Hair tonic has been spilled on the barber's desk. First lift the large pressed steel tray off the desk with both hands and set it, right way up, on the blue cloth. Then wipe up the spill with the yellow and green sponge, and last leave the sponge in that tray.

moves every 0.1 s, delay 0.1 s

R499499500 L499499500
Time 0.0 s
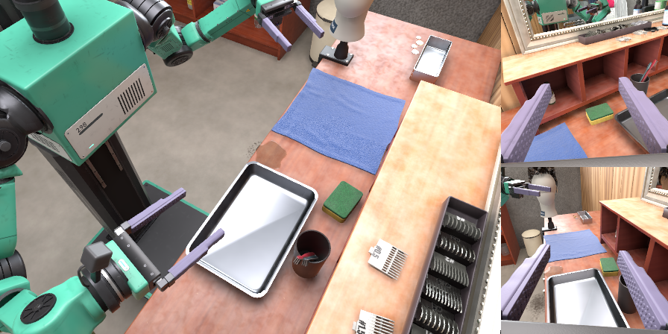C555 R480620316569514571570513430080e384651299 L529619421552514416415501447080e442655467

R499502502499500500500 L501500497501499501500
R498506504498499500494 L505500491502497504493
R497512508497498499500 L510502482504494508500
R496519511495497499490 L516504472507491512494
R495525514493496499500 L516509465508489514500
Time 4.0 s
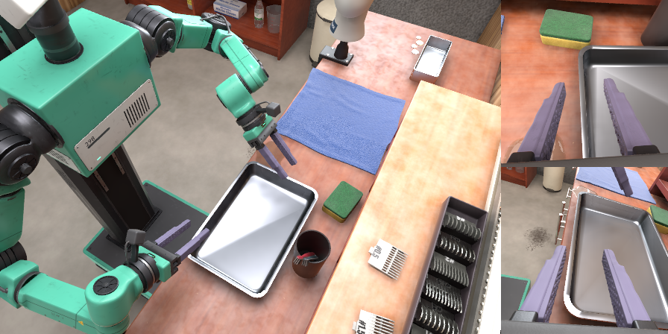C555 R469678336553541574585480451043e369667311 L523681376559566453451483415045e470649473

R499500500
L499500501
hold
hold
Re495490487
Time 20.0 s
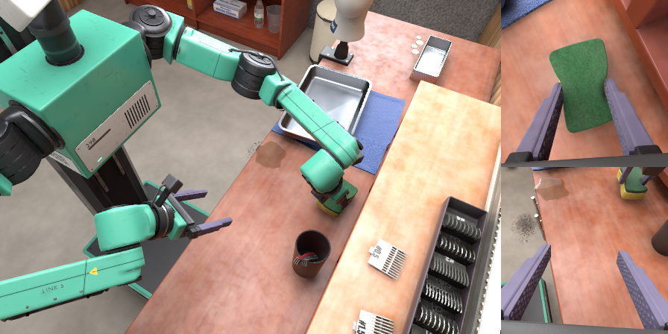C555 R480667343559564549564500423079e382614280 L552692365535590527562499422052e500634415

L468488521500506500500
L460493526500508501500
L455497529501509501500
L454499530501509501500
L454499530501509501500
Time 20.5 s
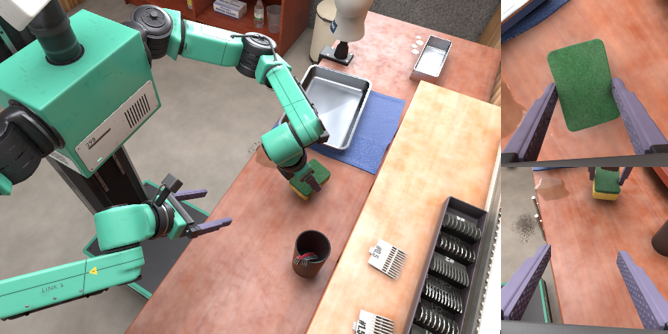C555 R480666343559564549564500423079e382614280 L531689378539590521550499413064e500636437

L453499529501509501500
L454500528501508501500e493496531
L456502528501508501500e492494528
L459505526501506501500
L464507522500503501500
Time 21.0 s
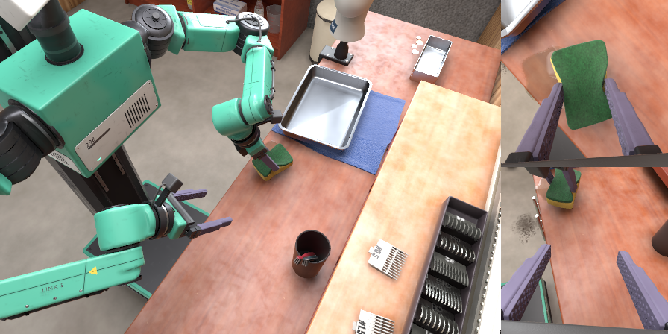C555 R480666343559564549564500423079e382614280 L508689392542590516536499407047e496635454

L474507516
L484506511
L492503505
L497500502501500501500
hold
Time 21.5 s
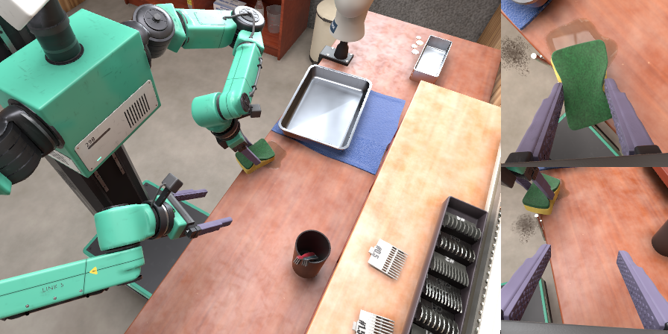C555 R480667343559564549564500423079e382614280 L500692397541590515535500406047e494635457

hold
L499504500
L499508500
L500509502
L502509505
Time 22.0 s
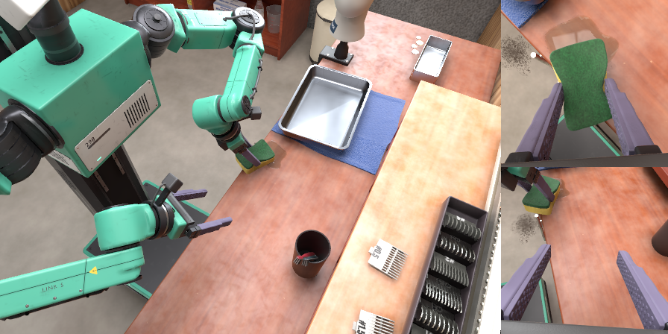C555 R480666343559564549564500423079e382614280 L501694397541590516536500407047e493635457

L505507512
L510504519
L513502524
L515502526
L515502520
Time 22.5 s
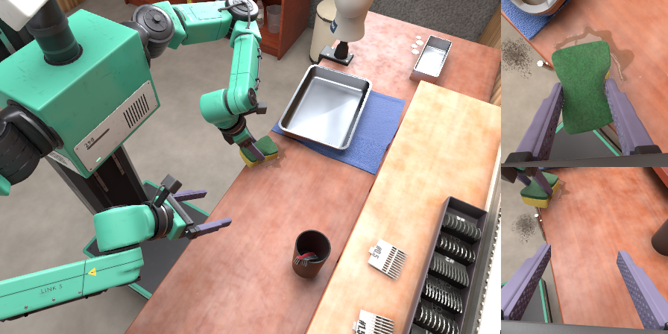C555 R480666343559564549564500423079e382614280 L505695405541590515535500406047e489630467

L514502511
L515502499
L517502488
L511502481
L503501477
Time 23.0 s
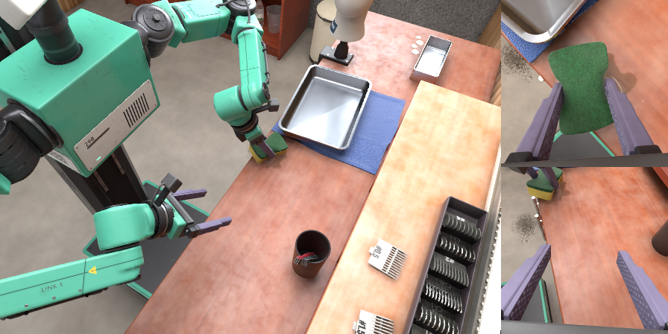C555 R480666343559564549564500423079e382614280 L512696403540590516536501407047e490631465

L494501475
R499499500 L490500474
L494500475
L501501479
L510501489
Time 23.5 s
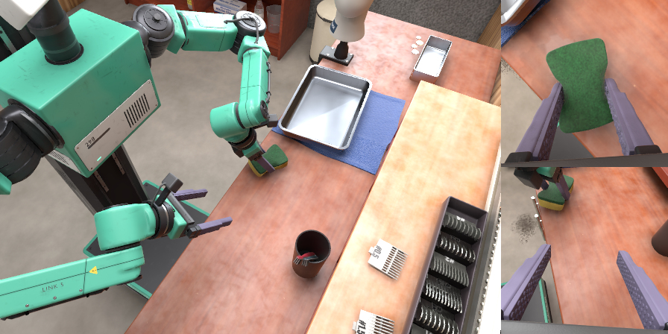C555 R480666343559564549564500423079e382614280 L510695391541590516536501407047e495637452

L517501500
L519501512
L519501519
L519501520
L519501515
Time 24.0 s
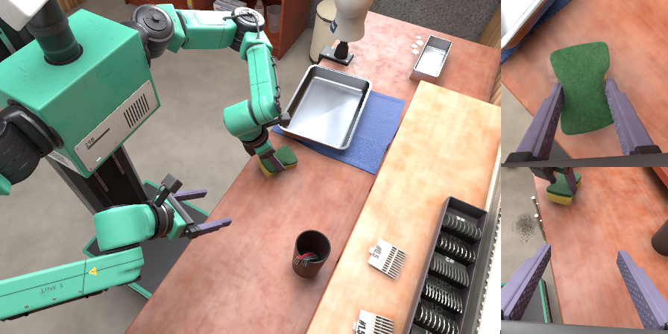C555 R480666343559564549564500423079e382614280 L519695395541590515535500406047e493634458

L520497503
R500500500 L521492490e507499488
L522484482e511497480
L520476479
L515476483
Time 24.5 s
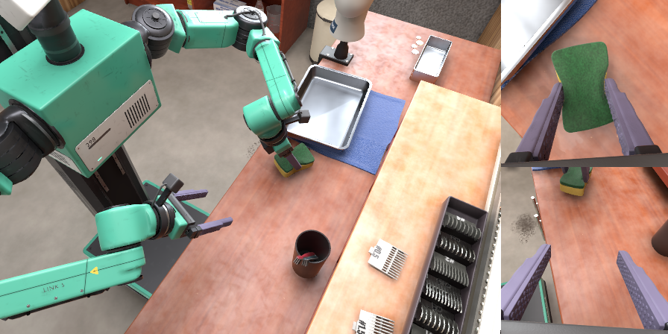C555 R480667343559564549564500423079e382614280 L530689390540590516536501407047e497632453

L510482489
L505491495
hold
L500499500
hold
